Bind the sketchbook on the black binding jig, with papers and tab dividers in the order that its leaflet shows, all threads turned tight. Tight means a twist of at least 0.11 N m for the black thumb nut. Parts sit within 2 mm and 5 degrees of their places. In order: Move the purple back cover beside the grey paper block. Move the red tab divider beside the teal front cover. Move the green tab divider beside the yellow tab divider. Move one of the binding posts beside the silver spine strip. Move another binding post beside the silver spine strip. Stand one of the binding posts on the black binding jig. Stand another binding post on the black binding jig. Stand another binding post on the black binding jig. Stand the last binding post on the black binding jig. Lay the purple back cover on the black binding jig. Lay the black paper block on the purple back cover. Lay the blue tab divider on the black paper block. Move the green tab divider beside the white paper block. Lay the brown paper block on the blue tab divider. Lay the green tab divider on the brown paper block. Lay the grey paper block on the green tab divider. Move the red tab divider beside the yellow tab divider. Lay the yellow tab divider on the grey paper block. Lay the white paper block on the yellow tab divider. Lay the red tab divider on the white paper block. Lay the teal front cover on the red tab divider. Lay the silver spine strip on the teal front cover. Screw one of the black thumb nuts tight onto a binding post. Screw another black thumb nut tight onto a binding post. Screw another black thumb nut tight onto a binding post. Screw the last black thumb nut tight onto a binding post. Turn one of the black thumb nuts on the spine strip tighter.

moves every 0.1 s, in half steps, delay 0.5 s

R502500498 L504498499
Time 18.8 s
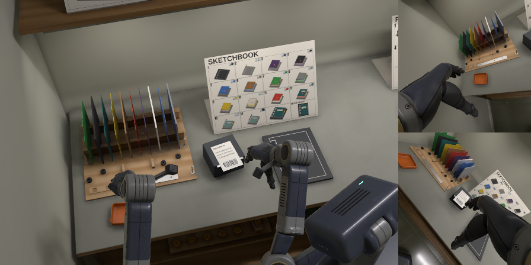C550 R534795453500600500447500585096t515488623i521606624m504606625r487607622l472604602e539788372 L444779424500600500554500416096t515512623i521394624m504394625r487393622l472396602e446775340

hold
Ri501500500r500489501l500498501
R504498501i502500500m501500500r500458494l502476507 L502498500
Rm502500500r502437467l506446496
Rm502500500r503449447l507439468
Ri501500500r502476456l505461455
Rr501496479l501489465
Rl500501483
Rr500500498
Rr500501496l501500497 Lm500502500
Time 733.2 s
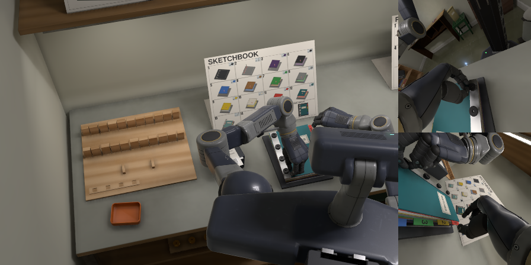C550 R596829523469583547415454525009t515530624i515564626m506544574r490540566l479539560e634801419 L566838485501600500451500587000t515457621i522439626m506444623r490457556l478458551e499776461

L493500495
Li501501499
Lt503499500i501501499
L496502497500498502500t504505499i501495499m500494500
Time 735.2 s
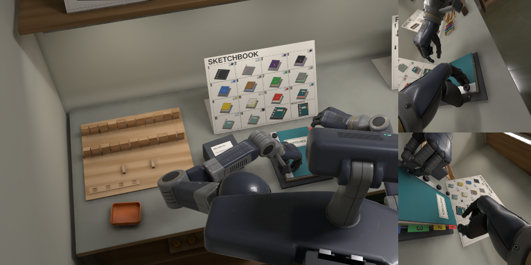C550 R595829523470583547415454525009t515530624i515564626m506544574r490540566l479539560e634801419 L564838484501600499421500438023t516472624i523434626m506434625r490460566l479461560e473794434

L501506496500408502500
L499504494499450504500
hold
L498500498
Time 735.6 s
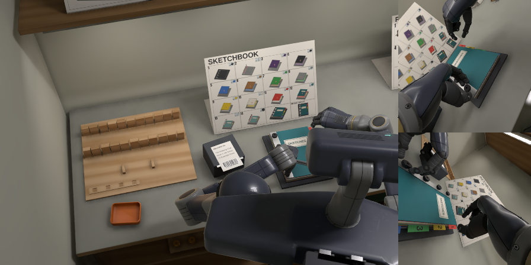C550 R595829523470583547415455525009t515530624i515564626m506544574r490540566l479539560e634801419 L565837484502600500487500401023t516472624i523434626m506434625r490460566l479461560e489807431

hold
Lt499496501i500505500m500505500e497494508
L500500498500504500500
L500500498500510500500t500496500i500506500m500505500
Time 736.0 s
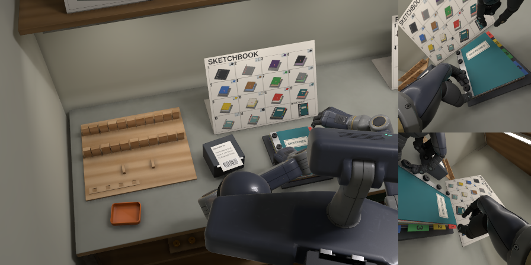C550 R595829523470583547415454525009t515530624i515564626m506544574r490540566l479539560e634801419 L565838484501600500530500404023t516472624i523434626m506434625r490460566l479461560e501810433

L498500498500516500500i500502499m500501499
L498500498500520500500t500493498i500504499m500502499r500500499l500500499
L501500496500528500500t500489497i499506498m500504498r500500497l500500497
L500500498500544500500t500487496i499507498m500505498
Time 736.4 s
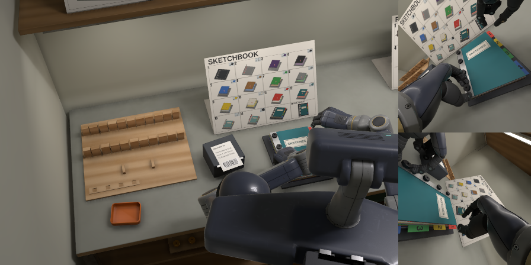C550 R595829523470583547415454525009t515530624i515564626m506544574r490540566l479539560e634801419 L565838484501600501528500404017t515470625i523438626m506438625r490460566l479461560e500809434

L498500498500572500500i499508497m500506498r500500497e433484485
L498500498500594500500r500500497l501499498
L498500498500600500500l501499498e416450505
L498500498500598498500r500500497l501499498
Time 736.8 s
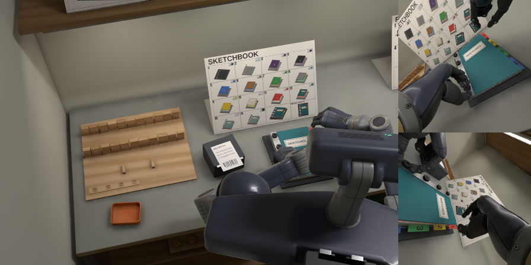C550 R595829523470583547415454525009t515530624i515564626m506544574r490540566l479539560e634801419 L565838484501600500513500401014t516468624i524439626m506439625r490460565l479461559e496809432

L498500498500594498500r500499497l500500498
L498500498500590500500
L498500498500586500500r500499497l500500498
L498500498500584498500
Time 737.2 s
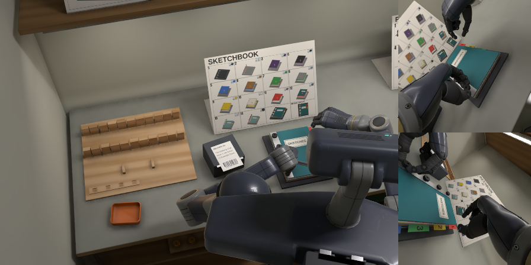C550 R595829523470583547415454525009t515530624i515564626m506544574r490540566l479539560e634801419 L565838484500600500451500413012t515467624i524439625m507440625r490460561l479460556e480803431

L500498498500588498500
L500498498500592500500r500499499l500499499
L500500498500596500500
L501500496500602502500e575472565
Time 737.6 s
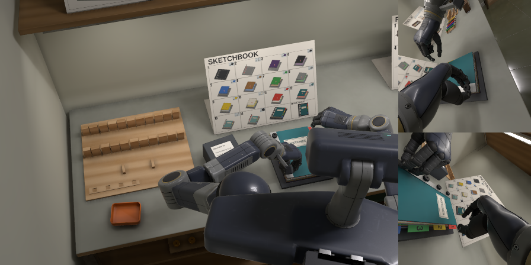C550 R595829523470583547415454525009t515530624i515564626m506544574r490540566l479539560e634801419 L564838484500600500407500464012t515467624i524439625m507440625r490459558l479460553e471788439

L499500494500604502500
L497500491498604502500
L494500489497582504500t501490497i500512497r500499499l500499499e580470543
L489500490499542506500
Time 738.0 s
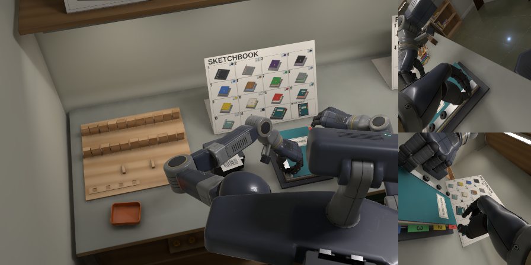C550 R595829523470583547415455525009t515530624i515564626m506544574r490540566l479539560e634801419 L564838485502600501405501530014t517467624i524435626m507442624r490458556l478459552e479783449

Li500508498
Li500508498
Lt499510504i501501500m500495502r500501502l501501502
Li502501500r500502508l501503506
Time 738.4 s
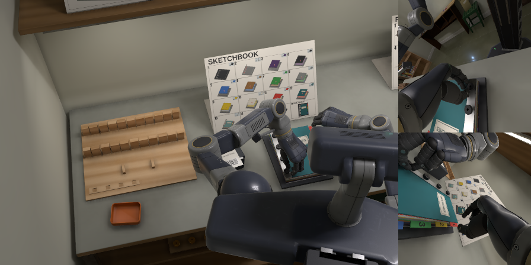C550 R596829523469583547415454525009t515530624i515564626m506544574r490540566l479539560e634801419 L566838485503600500447501584001t515458621i522438625m506445623r490458556l478458551e496777460

L498500498500500500500i502502500m500496502
hold
Lt500503501i501504499l500500502
Lt500502500r500500502l500500502
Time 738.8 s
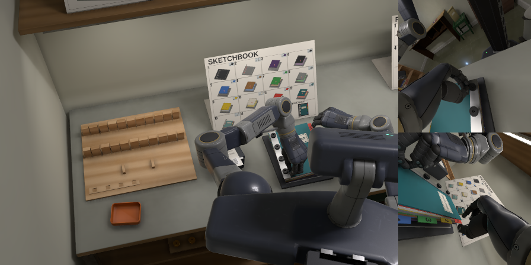C550 R596829523469583547415454525009t515530624i515564626m506544574r490540566l479539560e634801419 L566838485503600500451501587000t516457621i522439626m506444623r490458556l478458551e498776461

Lt500502500i502505498
L485500496499500504500t500508500i503499498m500495500r500500502l500500502
L475500494499494504500t500510500i503497498m500494500
L467502491497478504500t499510500l501500501
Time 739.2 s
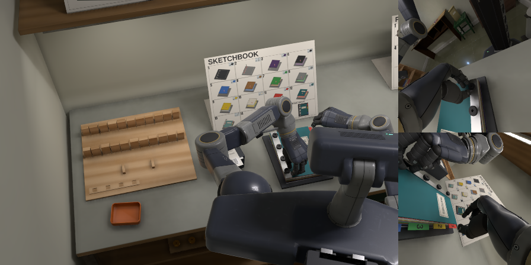C550 R596829523469583547415454525009t515530624i515564626m506544574r490540566l479539560e634801419 L567838485504600501450501587011t515465624i523438626m506440625r490459563l478461557e498776461

L479498493498440500500t500505500i501497500e438520468
L493496495496408499500t500499500i499498501e421526451
L499498496496394501500t500497500i498499501e421530439
L500498498496394501500t500497500m500503499
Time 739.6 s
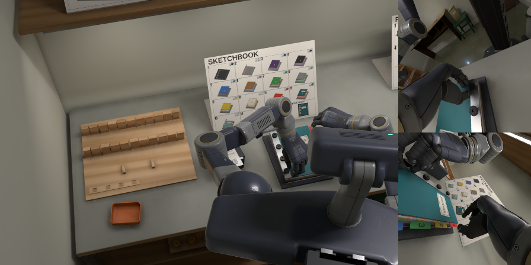C550 R596829523469583547415454525009t515530624i515564626m506544574r490540566l479539560e634801419 L565838485503600501448501586019t515471624i525437625m506437625r490459565l478461559e496777460

L500498500498396500500
L500500498498400500500m499504499e461536439
L501500496498406500500m499505499e480542444
L501498496498412500500
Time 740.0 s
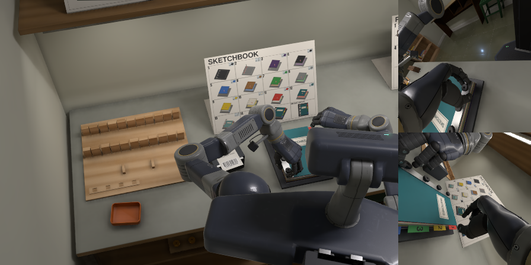C550 R595829523470583547415455525009t515530624i515564626m506544574r490540566l479539560e634801419 L562838484502600500409502541026t515474624i525434625m507431626r490459566l479461560e479782450

L502498498498412500500m500504499
L502500498498406500500
L500498498500400500500i500501500
L500498498500396500500
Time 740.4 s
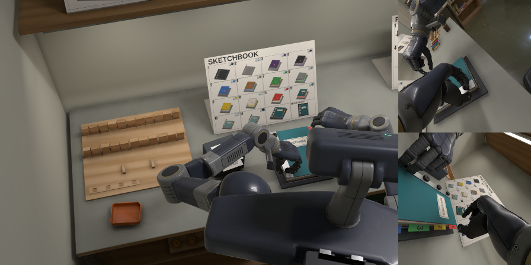C550 R595829523470583547415454525009t515530624i515564626m506544574r490540566l479539560e634801419 L563838484502600500405502468024t515472624i524434625m506433626r490459566l479461560e471790436

L502498498498392502500e597552503
L502502498496392501500m500498500
L500504498498410502500
L501502496500450502500m500498501
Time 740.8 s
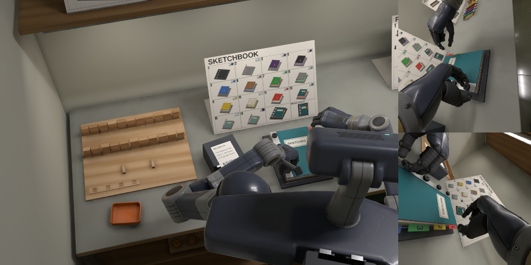C550 R595829523470583547415455525009t515530624i515564626m506544574r490540566l479539560e634801419 L563838484503600500449502414023t515472624i524434625m506436625r490459566l479461560e478803427

hold
hold
hold
L500500498500504502500t500495500i500505500m500506500e495494507
